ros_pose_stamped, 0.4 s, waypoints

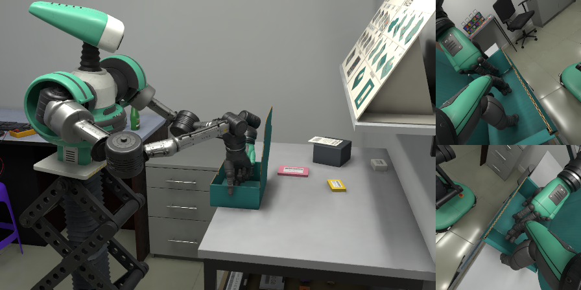R 523 -81 51, 3 -36 -93, -5 93 -36, 33, tips 14 27 125, 23 74 125, 6 74 124, -10 43 57, -22 41 52. L 512 55 18, -3 -1 -100, -3 100 -1, 53, tips 15 -14 124, 24 -81 125, 6 -82 125, -10 -40 66, -21 -39 60. Base. Camera 824 -1422 636, -24 92 -30, 97 25 -1
right_pose: {position: {x: 0.5228, y: -0.0807, z: 0.0506}, orientation: {x: -0.025, y: 0.983, z: -0.183, w: 0.011}}
right_gripper: {position: 0.0326}
right_thumb: {thumb_x: 0.0144, thumb_y: 0.0266, thumb_z: 0.1246}
right_index: {index_x: 0.0225, index_y: 0.0739, index_z: 0.1248}
right_middle: {middle_x: 0.0057, middle_y: 0.0745, middle_z: 0.1242}
right_ring: {ring_x: -0.0103, ring_y: 0.0425, ring_z: 0.0574}
right_little: {little_x: -0.0220, little_y: 0.0412, little_z: 0.0524}
left_pose: {position: {x: 0.5122, y: 0.0550, z: 0.0178}, orientation: {x: 0.017, y: -1.000, z: 0.004, w: 0.016}}
left_gripper: {position: 0.0530}
left_thumb: {thumb_x: 0.0150, thumb_y: -0.0136, thumb_z: 0.1240}
left_index: {index_x: 0.0237, index_y: -0.0807, index_z: 0.1253}
left_middle: {middle_x: 0.0063, middle_y: -0.0825, middle_z: 0.1254}
left_ring: {ring_x: -0.0101, ring_y: -0.0403, ring_z: 0.0659}
left_little: {little_x: -0.0212, little_y: -0.0390, little_z: 0.0597}
base: {forward: 0.0000, left: 0.0000, turn_left: 0.000}

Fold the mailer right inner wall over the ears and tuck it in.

right_pose: {position: {x: 0.5229, y: -0.0817, z: 0.0322}, orientation: {x: -0.026, y: 0.976, z: -0.217, w: 0.012}}
right_gripper: {position: 0.0194}
right_thumb: {thumb_x: 0.0156, thumb_y: 0.0389, thumb_z: 0.1210}
right_index: {index_x: 0.0235, index_y: 0.0714, index_z: 0.1245}
right_middle: {middle_x: 0.0058, middle_y: 0.0711, middle_z: 0.1238}
right_ring: {ring_x: -0.0096, ring_y: 0.0404, ring_z: 0.0642}
right_little: {little_x: -0.0214, little_y: 0.0390, little_z: 0.0577}
left_pose: {position: {x: 0.5112, y: 0.0544, z: 0.0107}, orientation: {x: 0.016, y: -1.000, z: -0.005, w: 0.022}}
left_gripper: {position: 0.0578}
left_thumb: {thumb_x: 0.0149, thumb_y: -0.0135, thumb_z: 0.1240}
left_index: {index_x: 0.0236, index_y: -0.0809, index_z: 0.1253}
left_middle: {middle_x: 0.0073, middle_y: -0.0904, middle_z: 0.1272}
left_little: {little_x: -0.0208, little_y: -0.0391, little_z: 0.0598}
